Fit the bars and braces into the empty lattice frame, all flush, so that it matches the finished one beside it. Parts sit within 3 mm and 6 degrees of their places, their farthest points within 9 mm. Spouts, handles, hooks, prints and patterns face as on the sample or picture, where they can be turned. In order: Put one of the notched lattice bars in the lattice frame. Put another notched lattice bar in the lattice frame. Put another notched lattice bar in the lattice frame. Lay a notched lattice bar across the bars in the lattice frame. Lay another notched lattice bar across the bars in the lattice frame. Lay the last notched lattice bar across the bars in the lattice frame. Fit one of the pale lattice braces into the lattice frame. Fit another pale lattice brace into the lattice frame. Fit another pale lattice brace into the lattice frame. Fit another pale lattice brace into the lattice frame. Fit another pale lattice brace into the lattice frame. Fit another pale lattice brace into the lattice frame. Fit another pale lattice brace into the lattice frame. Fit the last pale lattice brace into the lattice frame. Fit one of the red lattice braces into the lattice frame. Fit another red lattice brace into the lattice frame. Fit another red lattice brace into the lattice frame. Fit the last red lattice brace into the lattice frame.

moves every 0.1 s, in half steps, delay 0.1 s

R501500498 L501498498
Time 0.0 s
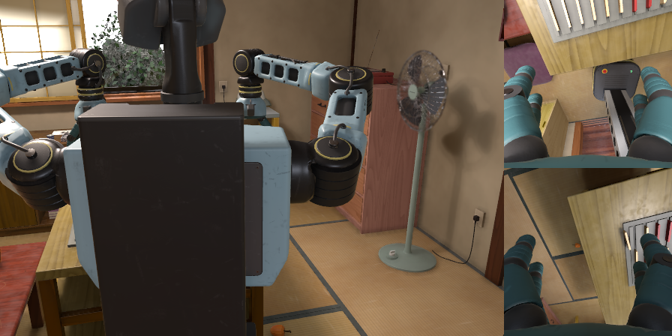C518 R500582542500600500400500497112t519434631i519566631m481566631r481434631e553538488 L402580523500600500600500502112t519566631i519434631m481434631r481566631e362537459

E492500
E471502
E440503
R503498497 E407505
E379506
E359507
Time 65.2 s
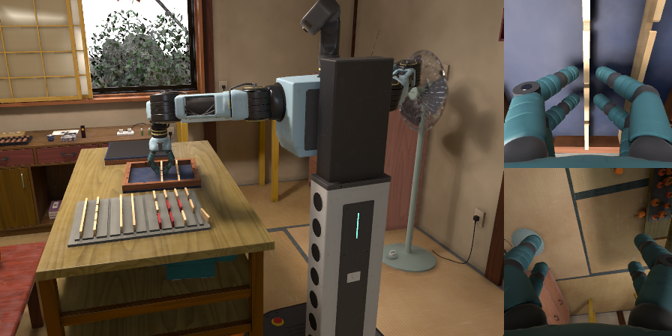C518 R582610718500600500400500491102t518441631i519559631m481559631r481441631e651551684 L412637663498600505598501519023t518519631i519480631m481479631r481518630e435564588

L474474418498498500500
L466482391
L461488373498496498500
L459492366498496498500
L459496364
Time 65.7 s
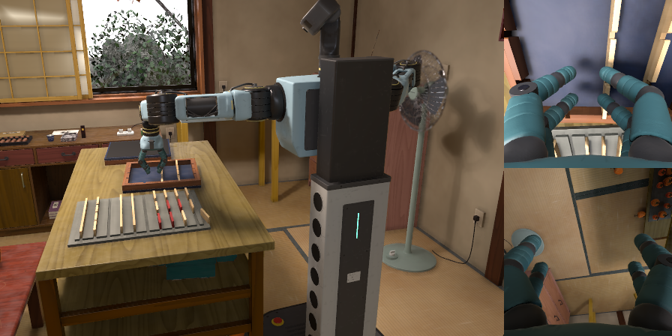C518 R582610718500600500400500491102t518441631i519559631m481559631r481441631e651551684 L406633644498600505598501521025t518520631i519479631m481480631r481520631e437563570

L459498364496496499500
L458498362e532498420
Re498506502 L458498362e536500427
L458498362498498500500e535504433
L459498364498496500500
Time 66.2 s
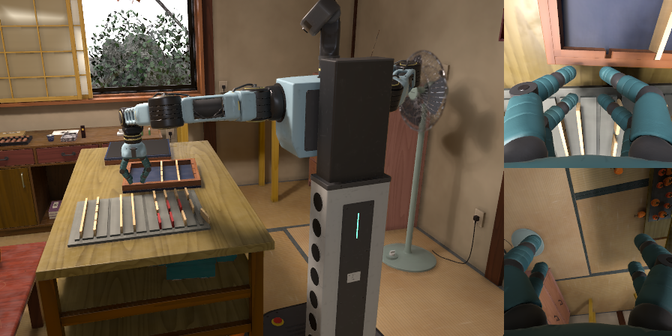C518 R582610718500600500400500491102t518441631i519559631m481559631r481441631e651552684 L397632615499600503597500523025t518520631i519479631m481480631r481520631e444562553

L459500364
L459500364496496499500
L459500364
L459504368
L463506375498496500500e516502478
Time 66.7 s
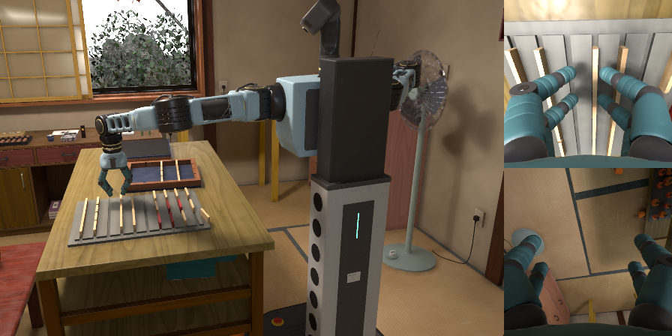C518 R582610718500600500400500491102t518441631i519559631m481559631r481441631e651552684 L388633587500600502597500525025t518520631i519479631m481480631r481520631e450561543

L469510394498496500500e511506485
L476512415496496501500e505506493
L484514442e500504500
L490512463e498504502
Re498492500 L496508482
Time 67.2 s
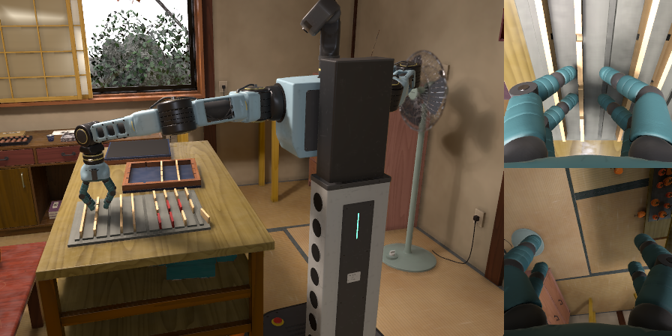C518 R582610718500600500400500491102t518441631i519559631m481559631r481441631e651552684 L382635568500600501596500527025t518520631i519479631m481480631r481520631e451562542

hold
L502500498
hold
hold
L502516500t500496500i500505500m500506500r500495500
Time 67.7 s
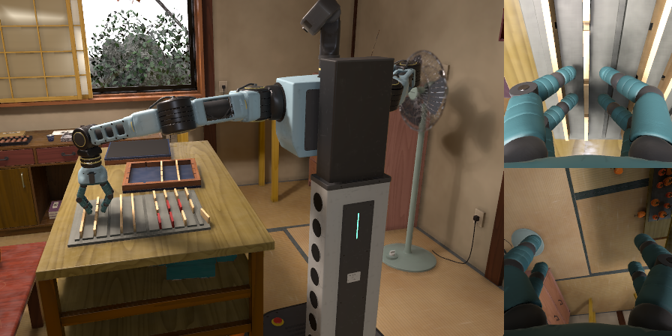C518 R582610718500600500400500491102t518441631i519559631m481559631r481441631e651551684 L381636567500600500596500527025t518520631i519479631m481480631r481520631e451561542

L500532500e494512509
L500530500t500496500i500505500m500506500r500495500e495512507
L500518500t500496500i500505500m500506500r500495500
Lt500496500i500505500m500506500r500495500
Lt500496500i500505500m500506500r500495500
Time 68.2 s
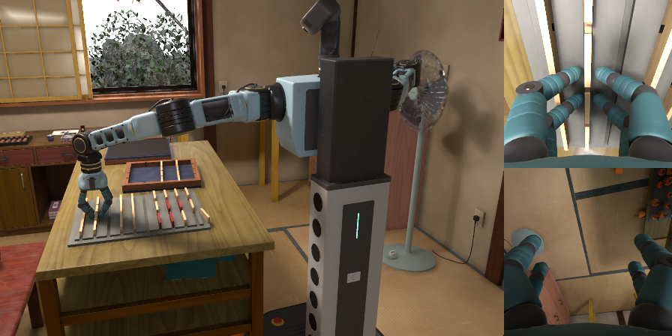C518 R582610718500600500400500491102t518441631i519559631m481559631r481441631e651551684 L381641567500600500596500527011t518514631i519486631m481488632r481513631e450563543

L504502499t500496500i500505500m500506499r500495500
Lt500496500i500505500m500506499r500495500
Lt500496500i500505500m500501500r500499500
L502500500t500495498i500508496m500509496r500491496
L502494500t500484491i500526484m500527484r500474484
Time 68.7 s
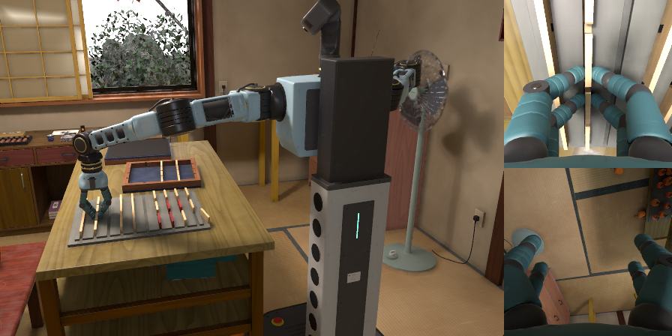C518 R582611718500600500400500491102t518441631i519559631m481559631r481441631e651551684 L381641567500600500596500527003t518510631i519490632m481490632r481510631e450563543

L502486500t500474483i500539470m500540469r500461470
L504468499t500472480i500541464m500543463r500458464
L504454501t500473481r500459465
L506434509t500474482
L507422523
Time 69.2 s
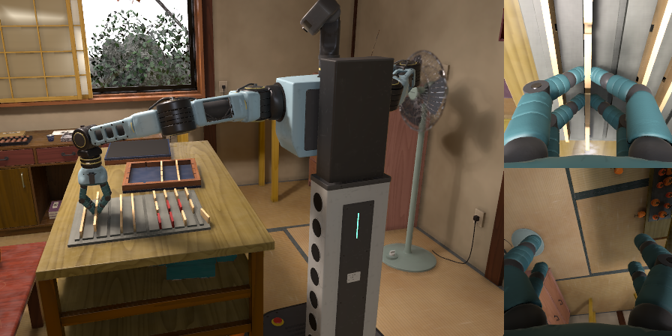C518 R582610718500600500400500491102t518441631i519559631m481559631r481441631e651551684 L381634567500600500596500527000t518507629i519492630m481492631r481508630e451561542

L511424551
L515436581502502500500e492496510
L519456606e482502522
L522472622502504500500e476504532
L523484628e470502541
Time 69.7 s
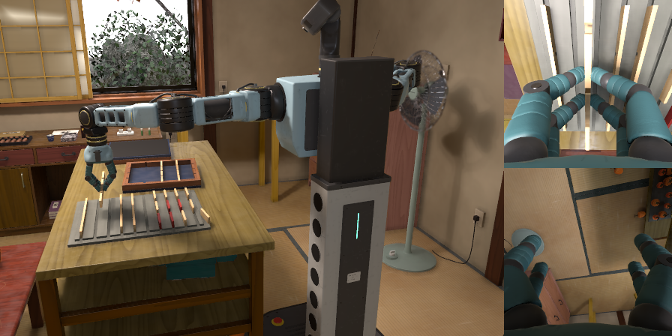C518 R582610718500600500400500491102t518441631i519559631m481559631r481441631e651551684 L384622584500600500597500526000t518508629i519492630m481492631r481508630e449560544

L526492629500504500500e466502550
L526496631502504500500e461504557
L526498631502504502500
L525498634
L524498632502504502500
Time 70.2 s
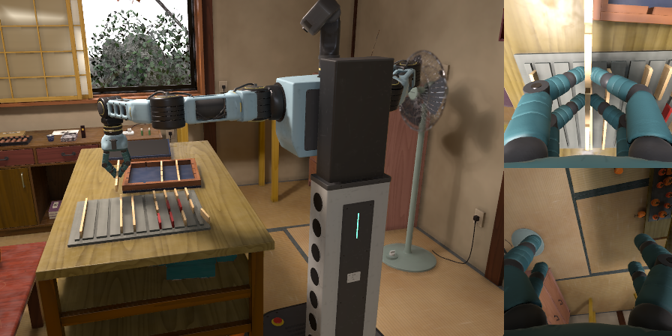C518 R582610718500600500400500491102t518441631i519559631m481559631r481441631e651551684 L388622612499600501597501524000t518508629i519492630m481492631r481508630e442561556

L526498631
L526498631502504500500
L526500631
L526506631502504502500
L525522628
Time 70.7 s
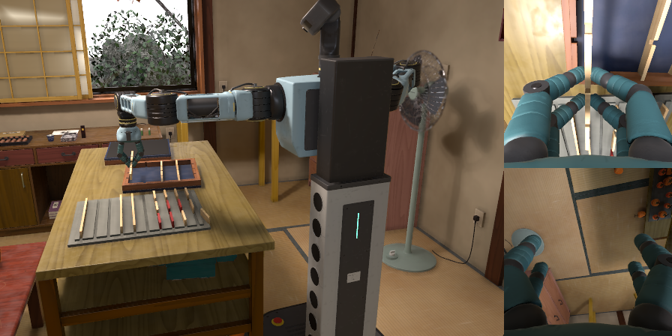C518 R582610718500600500400500491102t518441631i519559631m481559631r481441631e651551684 L393622639500600501598500521000t518508629i519492630m481492631r481508630e436562575

L524536620502504502500
L520546602502504502500
L517546580
L512536555e505508552
L509526531502502502500
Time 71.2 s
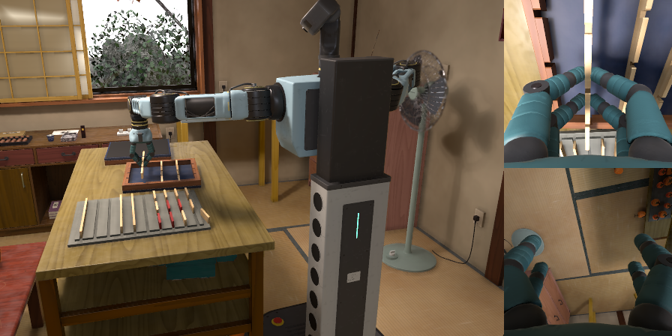C518 R582611718500600500400500491102t518441631i519559631m481559631r481441631e651551684 L397631660499600502598500519000t518508629i519492630m481492631r481508630e435565593

hold
L503506503
hold
hold
hold
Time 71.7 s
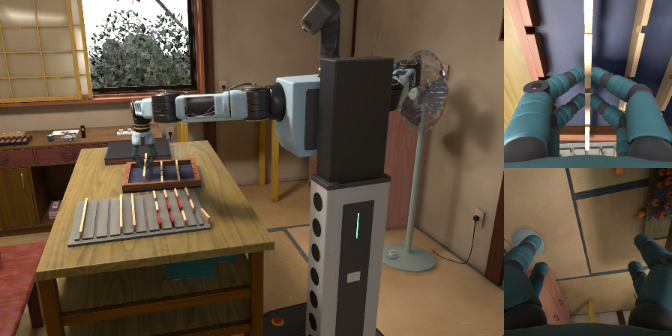C518 R582610718500600500400500491102t518441631i519559631m481559631r481441631e651551684 L397633662499600503598501518000t518508629i519492630m481492631r481508630e435565595

L500500498500498500500
L500502498
L499504496
L501504496500498500500t500474483i500541464m500542462
L503504493
L503504493
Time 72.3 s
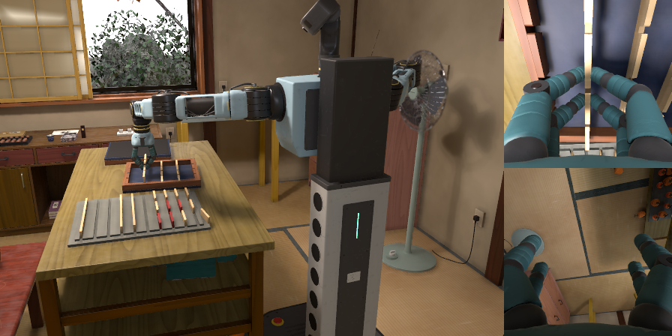C518 R582610718500600500400500491102t518441631i519559631m481559631r481441631e651551684 L397634662499600502598501520000t518508629i519492630m481492631r481508630e435566595

L503506493498500500500
L502508498496500499500
L502508500494500499500
L502510500494500499500
L502512500
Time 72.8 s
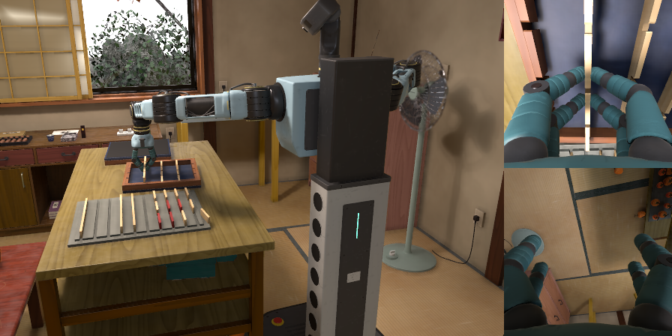C518 R582610718500600500400500491102t518441631i519559631m481559631r481441631e651551684 L397635661500600500598501520000t518508629i519492630m481492631r481508630e435566596

L502516498
L502514498
L502510498
hold
hold
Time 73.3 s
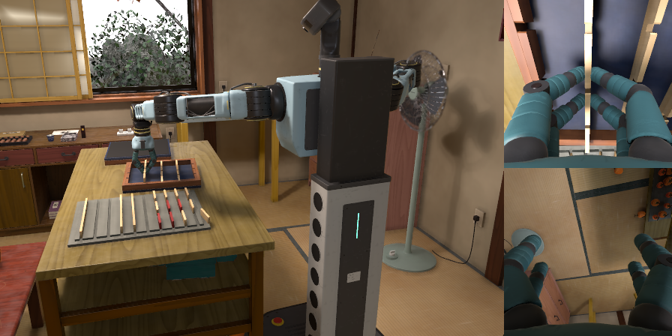C518 R582611718500600500400500491102t518441631i519559631m481559631r481441631e651551684 L397637661500600498598501520000t518508629i519492630m481492631r481508630e436567598

hold
L502512498504500501500
L502520498506500501500
L501524496509500502500
L502524498509500502500
L502518498
